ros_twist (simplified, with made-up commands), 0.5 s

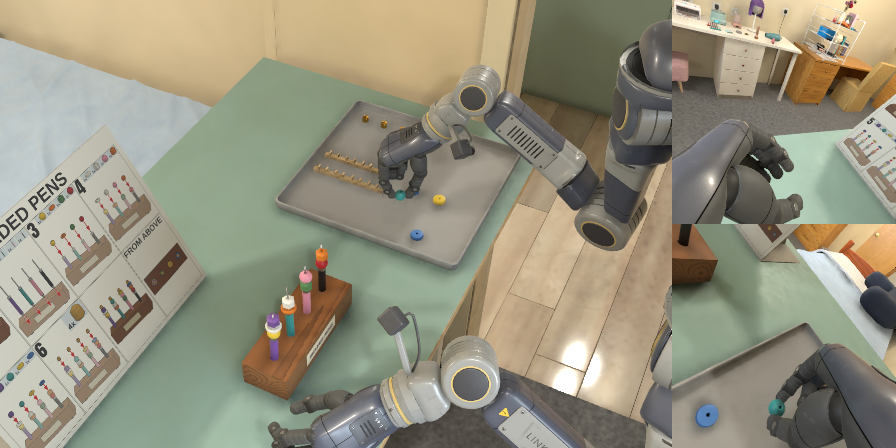R 423 -357 57, 0 -1 -100, 100 8 0, 5, tips 15 31 125, 16 60 125, 7 44 70, -9 40 62, -21 40 56. L 526 190 160, 73 -37 -57, -45 -89 0, 25, tips 15 -27 124, 21 -66 125, 4 -67 125, -12 -67 122, -27 -69 109. Base. Camera 393 808 1111, 9 -71 -70, -99 -12 0

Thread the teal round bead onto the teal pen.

right_twist: {linear: {x: 0.068, y: 0.153, z: 0.143}, angular: {x: 0.01, y: -0.01, z: 0.09}}
right_gripper: {position: 0.000}
right_thumb: {thumb_x: 0.000, thumb_y: 0.000, thumb_z: 0.000}
right_index: {index_x: 0.000, index_y: 0.000, index_z: 0.000}
right_middle: {middle_x: 0.000, middle_y: 0.000, middle_z: -0.002}
right_ring: {ring_x: -0.001, ring_y: 0.002, ring_z: -0.003}
right_little: {little_x: 0.000, little_y: 0.000, little_z: 0.000}
left_twist: {linear: {x: 0.000, y: 0.000, z: 0.000}, angular: {x: 0.00, y: 0.00, z: 0.00}}
left_gripper: {position: 0.025}
left_thumb: {thumb_x: 0.000, thumb_y: 0.000, thumb_z: 0.000}
left_index: {index_x: 0.000, index_y: 0.000, index_z: 0.000}
left_middle: {middle_x: 0.000, middle_y: 0.000, middle_z: 0.000}
left_ring: {ring_x: 0.000, ring_y: 0.000, ring_z: 0.000}
left_little: {little_x: 0.000, little_y: 0.000, little_z: 0.000}
cmd_vel: {linear: {x: 0.000, y: 0.000}, angular: {z: 0.000}}
